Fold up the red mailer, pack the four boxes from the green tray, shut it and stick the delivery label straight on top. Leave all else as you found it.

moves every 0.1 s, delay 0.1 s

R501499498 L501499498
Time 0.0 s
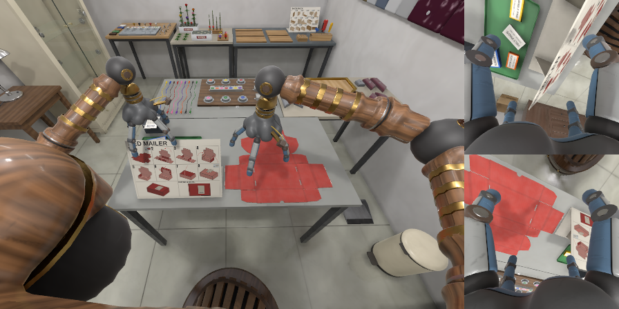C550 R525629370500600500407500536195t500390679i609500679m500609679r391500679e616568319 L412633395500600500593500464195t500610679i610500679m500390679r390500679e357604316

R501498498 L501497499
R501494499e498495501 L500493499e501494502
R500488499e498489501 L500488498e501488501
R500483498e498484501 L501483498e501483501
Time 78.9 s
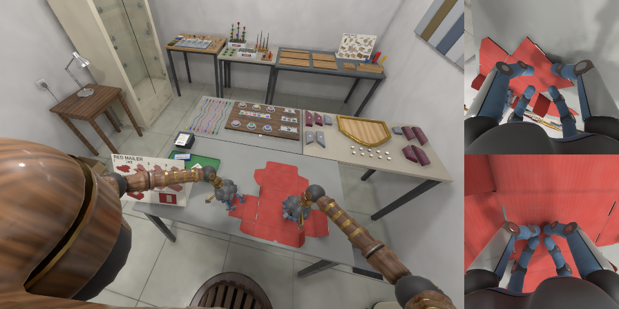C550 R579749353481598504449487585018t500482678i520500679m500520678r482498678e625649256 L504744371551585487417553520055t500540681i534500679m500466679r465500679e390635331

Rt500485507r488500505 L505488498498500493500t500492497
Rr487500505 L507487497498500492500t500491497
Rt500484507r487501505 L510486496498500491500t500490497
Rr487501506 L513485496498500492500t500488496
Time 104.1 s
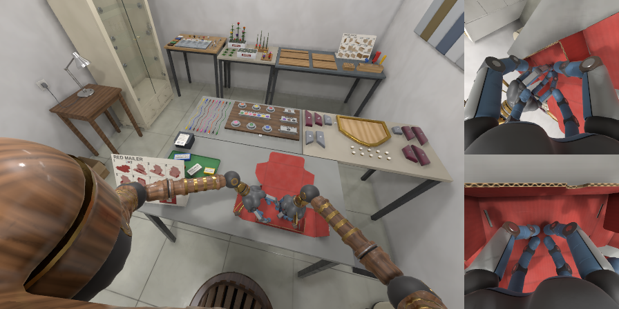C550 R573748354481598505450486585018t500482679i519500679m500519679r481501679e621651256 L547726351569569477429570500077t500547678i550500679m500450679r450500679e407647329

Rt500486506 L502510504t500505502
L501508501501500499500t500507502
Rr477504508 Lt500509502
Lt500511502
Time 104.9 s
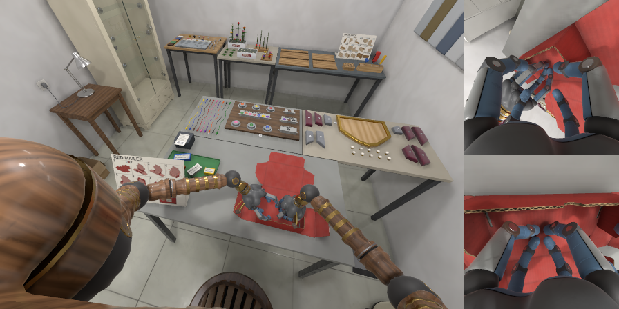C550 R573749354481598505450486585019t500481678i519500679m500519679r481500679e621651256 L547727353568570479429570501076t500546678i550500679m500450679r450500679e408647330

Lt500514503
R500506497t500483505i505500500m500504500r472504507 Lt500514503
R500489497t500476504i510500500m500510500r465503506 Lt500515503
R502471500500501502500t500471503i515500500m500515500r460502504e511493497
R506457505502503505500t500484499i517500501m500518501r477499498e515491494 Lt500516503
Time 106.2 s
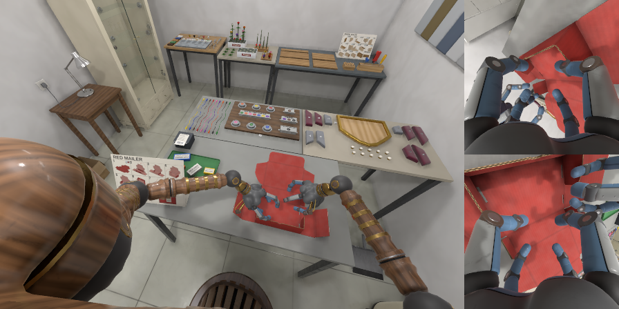C550 R583722365455586523481466592079t500451679i549500679m500549679r449500679e625651246 L547727353568571479428569501079t500549679i550500679m500450679r450500679e407646330

R516494517504511513500 Lt500515503
R516495516504511513500
R515496516505511513500e494504501
R513498514505510511500
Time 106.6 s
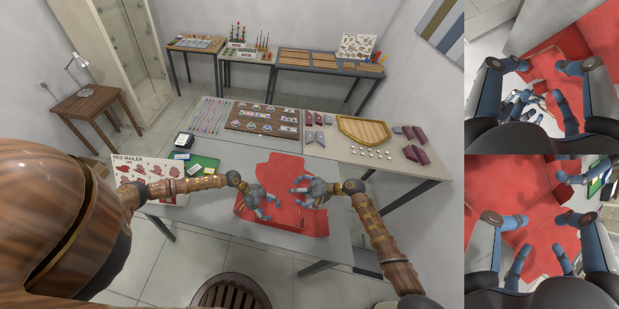C550 R590718375442572538507458591079t500451679i549500679m500550679r450500679e621654245 L547727353568571479428569501080t500550679i550500679m500450679r450500679e407646330

R511499512504508509500
R507499508502506506500
R503499504501503503500
R500499501501501501500
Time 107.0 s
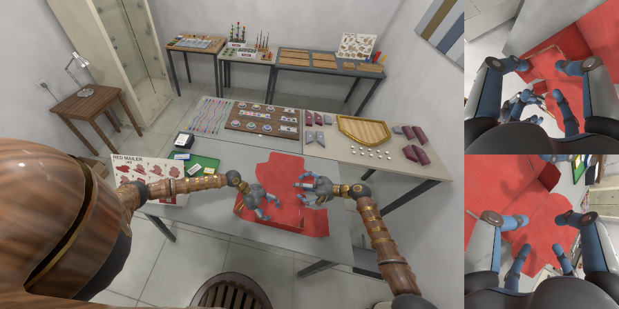C550 R595717380438563547521456587079t500451679i549500679m500550679r450500679e619655245 L547727353567571479428569501080t500550679i550500679m500450679r450500679e407646330

hold
hold
hold
hold
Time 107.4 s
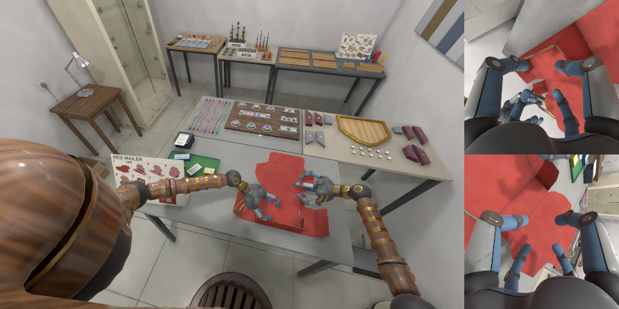C550 R595717380438563548522455587079t500451679i549500679m500550679r450500679e619655245 L547727353567571479428569501080t500550679i550500679m500450679r450500679e407646330

Lt500514502
hold
R499499498
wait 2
R499511499
R499521498
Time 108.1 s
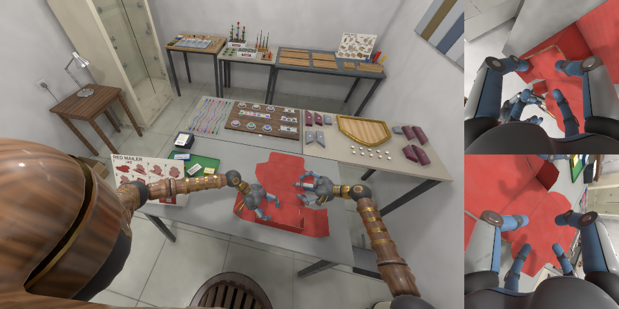C550 R595717380438563548522455587079t500451679i549500679m500550679r450500679e619655245 L547727353568571479428569501080t500550679i550500679m500450679r450500679e407646330

R498522496
R498516492
R495506480e493508483
R493498470501500500500e491511472
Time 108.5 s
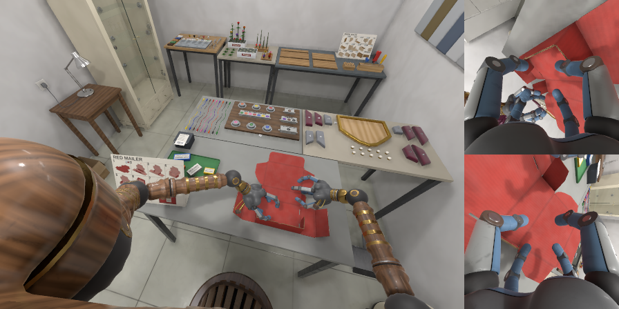C550 R594726377438562548522455587079t500451679i549500679m500550679r450501679e615658242 L547727353567571479428569501080t500550679i550500679m500450679r450500679e407646330

R493495472501496500500r500498500 Lt500515502
R495498478500491500500
R497500482500488500500r498494501
R497500482500488501500r497494501
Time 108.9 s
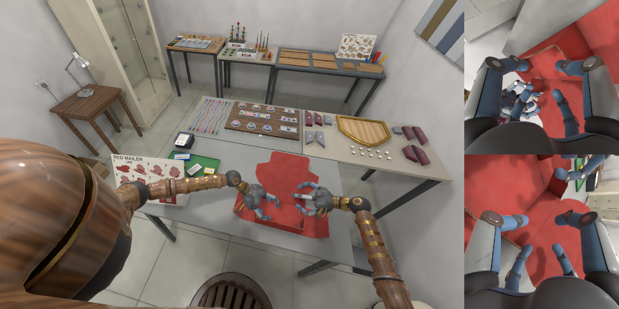C550 R592724367435562544514453587079t500451679i549500679m500550679r452504678e615659236 L547727353568571479428569501081t500551679i550500679m500450679r450500679e407646331

R497501482500489501500r496493501
R498502482500489500500r495492501
R498503482500489500500
R498504482500489501500r494492501 Lt500513503
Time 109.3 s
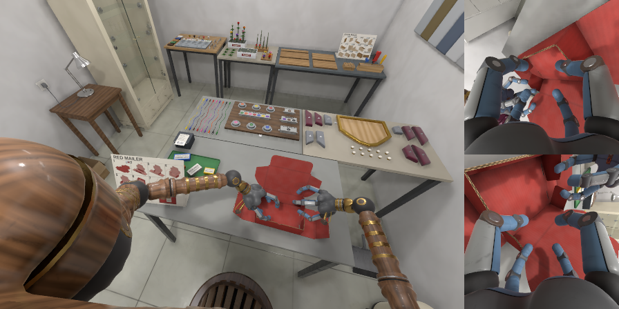C550 R591724359429562534499452588079t500451679i549500679m500550679r453502678e617658236 L547727353567571479428569501080t500550679i550500679m500450679r450500679e407646330

R498507482501489502500r493493501
R499508482502488501500e508494507
R499507486501491501500r491494502e508494507
R499505492500495501500
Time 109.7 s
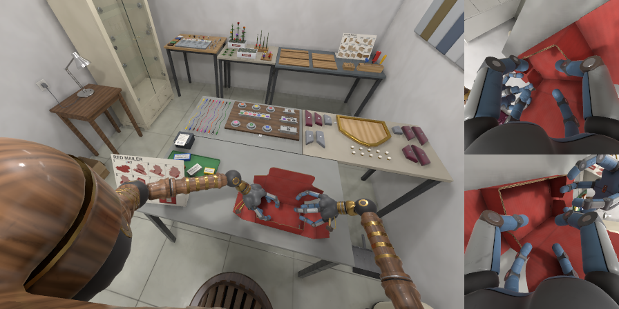C550 R591726351424561524485449585079t500451679i549500679m500550679r454500678e620656237 L547727353567571479428569501080t500550679i550500679m500450679r450500679e407646330

R499503496r490494502
hold
Rr490493502 Lt500512502
Rr489492502
R498503498499499501500r489492503
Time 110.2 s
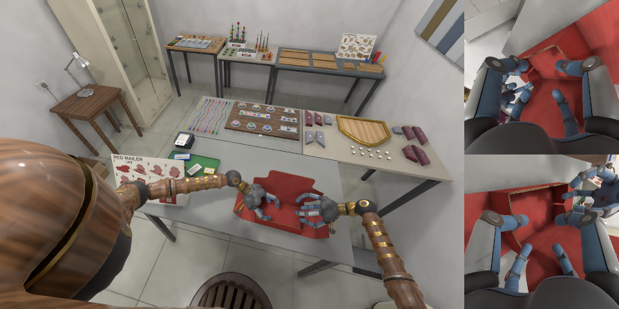C550 R591727350424560522483448584079t500451679i549500679m500550679r453501678e620656237 L547727353567571479428569501080t500550679i550500679m500450679r450500679e407646330

R498505494502497502500 L500506497499502497500
R497507490505495503500r489492502 L500506498499504497500
R497508491505497503500r489490502
R496509494504499503500 L500505499
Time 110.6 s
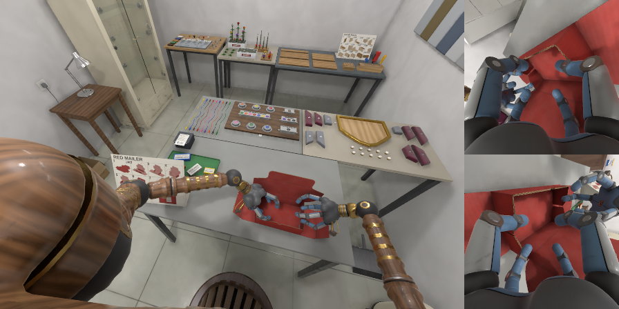C550 R591727348422558523480442579079t500451679i549500679m500550679r450504679e618658234 L547727353566571476427569503080t500550679i550500679m500450679r450500679e408646332

R497509496502499503500t500498501r492487502
R497509497t500495501r493486501 Lt500511502
Rt500493502
Rt500492502r494485501
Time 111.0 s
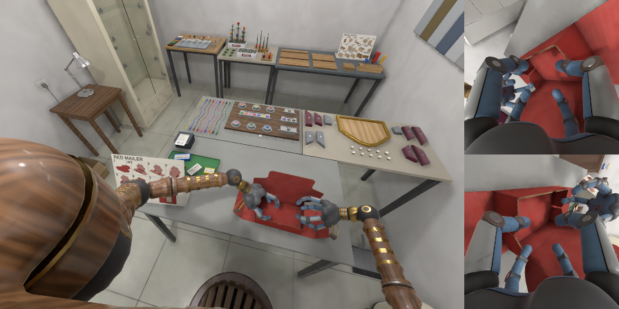C550 R591728347421556526480438576074t500455677i549500679m500550679r448505679e617659234 L547727353567571476428569503080t500550679i550500679m500450679r450500679e409646332

Rt500491503r494484501
Rt500490503r494483501
Rt500489503r495482501
R497509498499500503500t500488503r495481500 L502502498t500510502
Rt500487503 L504497497
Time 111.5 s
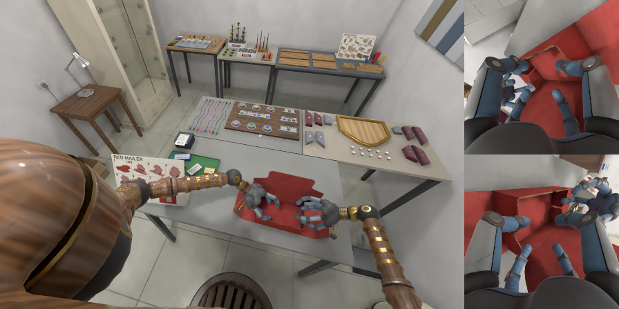C550 R591727347421556526480438576075t500455678i549500679m500550679r450503679e617658234 L547727353567571476428569503082t500552679i550500679m500450679r450500679e409646332

R496509498t500486503r494481500 L505493497t500509501e499500500
L503490498499499498500t500504500
R497509497499500502500t500486504 L496491503495494499500t500497499
Rt500485504 L490496507491490501500t500492499
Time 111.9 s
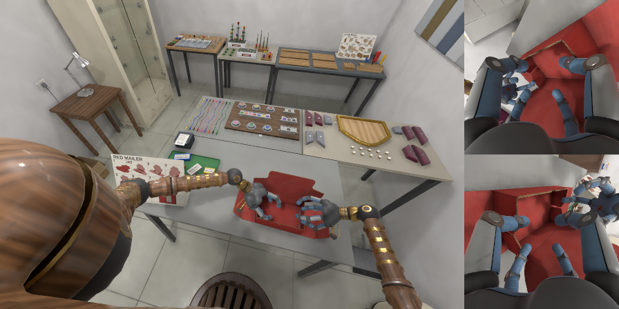C550 R591727347421556525480438576077t500453678i549500679m500550679r451500679e617658233 L548723353568569477428570498089t500559680i550500679m500450679r450500679e407645331

L487498508489488502500t500492499
R496510497t500484503r492484501 L486499509488487502500t500494499
Rr491484501 L487499509488487503500
Rt500484503 L487499509488487503500
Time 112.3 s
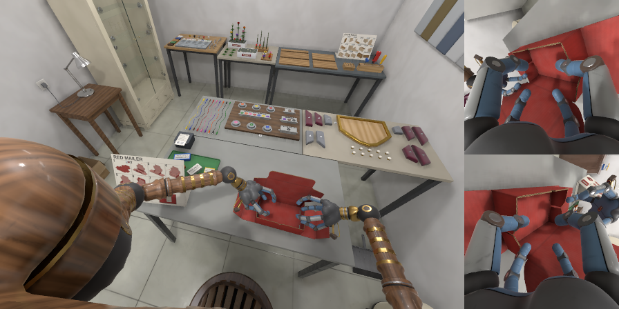C550 R591727347421556525480438576077t500453678i549500679m500550679r452499679e618658233 L542723357570568478429564472080t500550679i550500679m500450679r450500679e403646327

Rt500483503r491485501 L487499509489487503500
L486501509489488503500
Rt500482503r490486501 L481509509491490502500e493500495
L480518509493492502500
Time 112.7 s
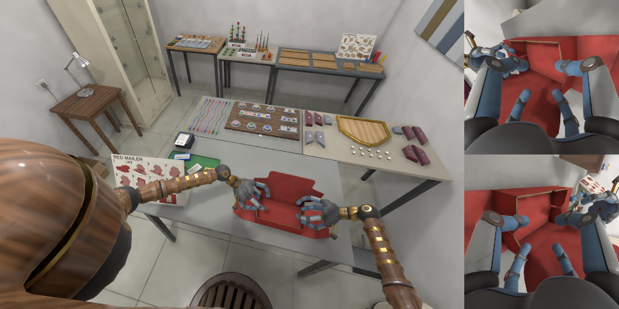C550 R591727347421556525480438576077t500453678i549500679m500550679r452499679e618658233 L535724362571567480434555449080t500550679i550500679m500450679r450500679e399647324

Rt500481503 L495521503496496501500
L513519496
Rt500481503r490487501 L522511493
Rt500480503r489488501 L521503494
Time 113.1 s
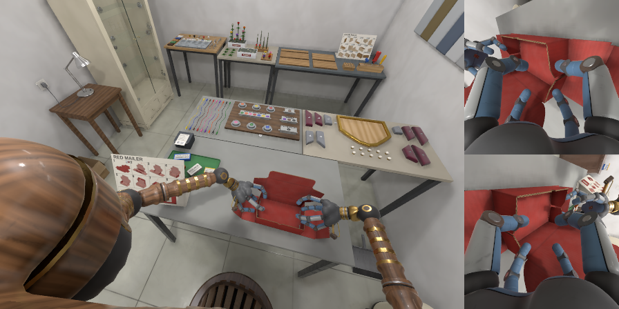C550 R591727347421556525480438576078t500452678i549500679m500550679r452498679e618658233 L538732362572567480435553445080t500550679i550500679m500450679r450501679e404650323

L507499497
Rt500480503 L491498500r500498500
Rr488489501 L474496506
Rt500479503 L462494511e477490495
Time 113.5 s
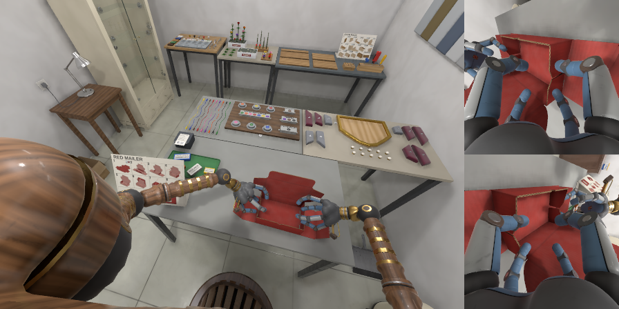C550 R591727347421556525480438576078t500452678i549500679m500550679r452498679e617658233 L534731362571567480435553445080t500550679i550500679m500450679r450500679e401649322

L455492513500500500500e473487495
Rt500478503 L452492513500500501500e473487493
Rr488490502 L451495513e475489493
Rr487490502 L454500512500501502500
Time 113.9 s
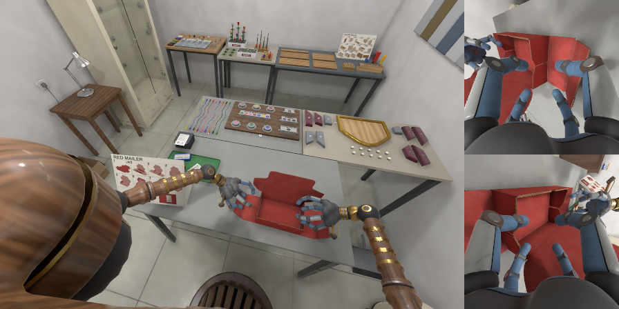C550 R591727347421556525480438576078t500452678i549500679m500550679r451498679e618658233 L513728368571568481435553445080t500550679i550500679m500450679r450500679e389644318

Rr487491502 L469512508500501503500
Rt500478503 L486521504500500503500
Rr487492502 L496518500500500502500
L499509500501500502500
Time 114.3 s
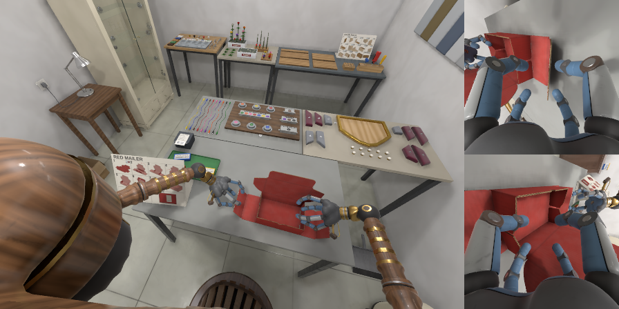C550 R591727347421556525480438576078t500452678i549500679m500550679r451498679e618658233 L504735371569570481433551445080t500550679i550500679m500450679r450500679e388644317

Rr486492502 L500504500
L500501499
Rr486493502
Rt500477503
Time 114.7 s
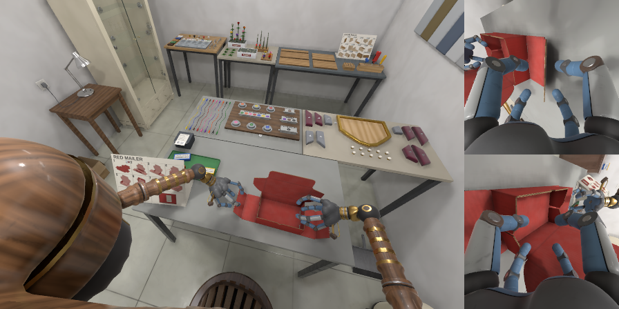C550 R591727347421556525480438576078t500452678i549500679m500550679r451498679e618658233 L503736371568571481433550445080t500550679i550500679m500450679r450500679e388644317

L503500499
Rr485494502 L511503496501500503500
L520507493502500506500
L524512492502500507500
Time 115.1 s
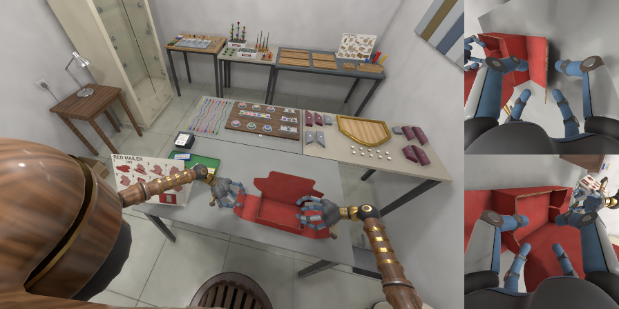C550 R591727347421556525480438576078t500452678i549500679m500550679r451498679e618658233 L508738370565574482431548446080t500550679i550500679m500450679r450500679e391644320

Rr485495502 L525514493502500508500e519499520
Rr484495502 L526513492502500508500e521499521
L525510493502500507500
Rr484495503 L519506494502500505500
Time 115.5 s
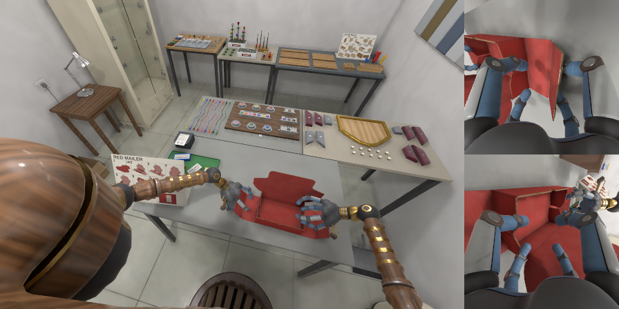C550 R591727347421556525480438576078t500452678i549500679m500550679r452499679e618658233 L518744367556581484425541447080t500550679i550500679m500450679r450500679e399644327

L512501496502500503500
Rr483495503 L507497497501499502500
Rt500476504 L506494497501500502500t500498500
L507490497501500502500r502498500
